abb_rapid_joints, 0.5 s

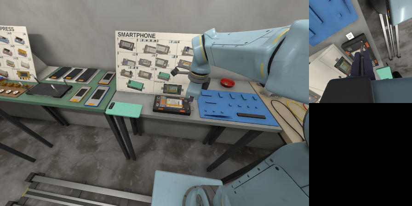R joints -6 -2 9 110 -25 86 96, 388 91 101, -1 -1 -100, -96 26 0, 7. Torso joints 258. Base. Head 8 46. Camera 20 196 426, 69 10 -72, 14 -99 0
MoveAbsJ [-6.3,-2.3,9.2,110.1,-25.4,86.5,95.6], vmax, fine, tool0;
g_MoveTo 7.0;
Set_torso [257.6];
Set_base [0.0,0.0,0.0];
Set_head [8.1,46.0];

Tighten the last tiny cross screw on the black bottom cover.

MoveAbsJ [-8.1,-2.6,8.1,110.5,-25.2,85.5,40.8], vmax, fine, tool0;
g_MoveTo 0.5;
Set_base [0.0,-0.1,0.0];
